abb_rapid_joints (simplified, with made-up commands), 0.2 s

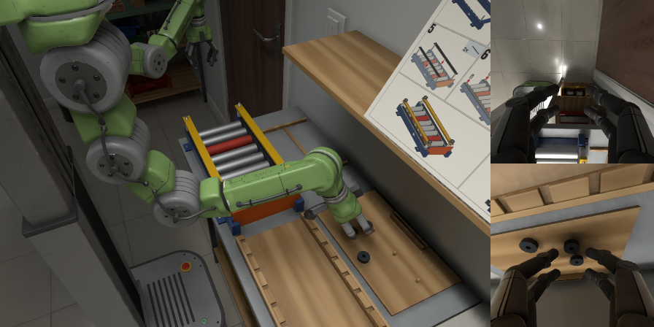R joints 18 0 17 90 156 94 54, 563 -334 55, 46 -8 -88, 17 99 0, 40, tips 18 -28 147, 18 28 147, -18 28 146, -18 -28 147. L joints 40 7 42 68 71 -160 -149, 433 492 151, 0 0 -100, 100 0 0, 39, tips 18 28 146, 18 -28 147, -18 -28 147, -18 27 147. Torso joints 780. Base. Camera 118 -758 799, 25 69 -68, 92 -39 -5
T_ROB_R: MoveAbsJ [17.8,-0.5,16.6,90.1,155.8,93.6,54.3], v10, fine, tool0;
T_ROB_R: g_MoveTo 39.8;
T_ROB_R: Set_thumb [18.2,-27.8,146.8];
T_ROB_R: Set_index [18.4,28.0,146.5];
T_ROB_R: Set_middle [-18.4,27.6,146.4];
T_ROB_R: Set_ring [-18.4,-27.6,146.6];
T_ROB_L: MoveAbsJ [40.1,6.7,42.3,68.1,70.8,-159.9,-149.5], v10, fine, tool0;
T_ROB_L: g_MoveTo 39.5;
T_ROB_L: Set_thumb [18.5,27.7,146.4];
T_ROB_L: Set_index [18.4,-27.8,146.6];
T_ROB_L: Set_middle [-18.4,-27.9,146.7];
T_ROB_L: Set_ring [-18.4,27.5,146.5];
Set_torso [780.4];
Set_base [0.0,0.0,0.0];

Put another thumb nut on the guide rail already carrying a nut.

T_ROB_R: MoveAbsJ [17.8,0.7,15.4,88.2,156.8,91.3,55.1], v60, fine, tool0;
T_ROB_R: g_MoveTo 39.9;
T_ROB_R: Set_thumb [18.2,-27.2,146.8];
T_ROB_R: Set_index [18.4,28.9,146.4];
T_ROB_R: Set_middle [-18.4,27.9,146.4];
T_ROB_R: Set_ring [-18.4,-27.9,146.7];
T_ROB_L: g_MoveTo 39.6;
T_ROB_L: Set_thumb [18.5,28.2,146.3];
T_ROB_L: Set_index [18.4,-27.9,146.5];
T_ROB_L: Set_middle [-18.4,-28.0,146.6];
T_ROB_L: Set_ring [-18.4,27.2,146.5];
